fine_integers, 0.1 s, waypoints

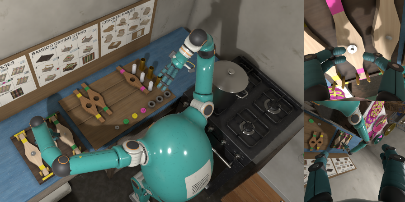R 182 37 636, 0 67 -75, -64 58 51, 126, tips 0 -75 146, 12 74 147, -12 74 147. L 469 507 64, -2 -8 -100, -31 -95 8, 37, tips 0 27 130, 12 -26 130, -12 -26 131. Base. Camera -300 628 1600, 36 -42 -83, -61 -78 13
18164,3712,63586,-9252,25657,9766,12610,0,-7491,14558,1151,7368,14672,-1151,7368,14672,46925,50698,6425,30189,-4830,-88,3668,0,2740,12975,1152,-2645,13044,-1152,-2632,13056,0,0,0

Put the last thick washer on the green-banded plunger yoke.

18186,3645,63543,-9251,25655,9766,12610,0,-7487,14560,1152,7360,14675,-1151,7360,14675,45298,45340,8140,30269,-4786,-110,3638,0,2779,13048,1151,-2655,13035,-1152,-2641,13047,-65,41,1
